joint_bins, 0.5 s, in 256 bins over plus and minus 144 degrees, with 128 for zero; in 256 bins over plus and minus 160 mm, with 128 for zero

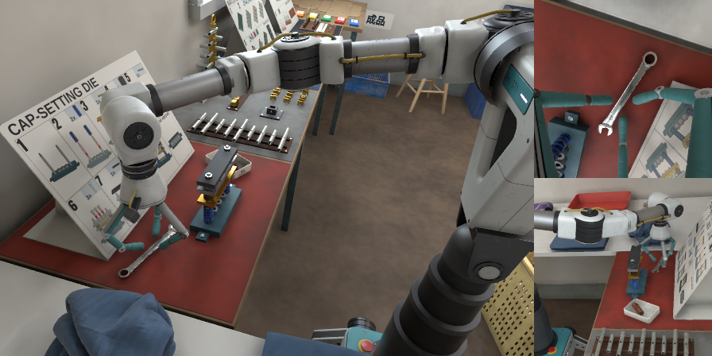R joints 81 1 -89 48 -98 84 -120, 619 109 -10, -5 1 -100, 97 -23 -5, 36, tips 0 -25 167, 21 12 167, -21 12 167. Torso joints 312. Base. Camera 313 574 597, 15 -79 -60, -96 -25 9

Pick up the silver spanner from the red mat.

128 128 128 127 128 127 128 53 128 128 128 128 128 128 128 128 128 128 128 128 128
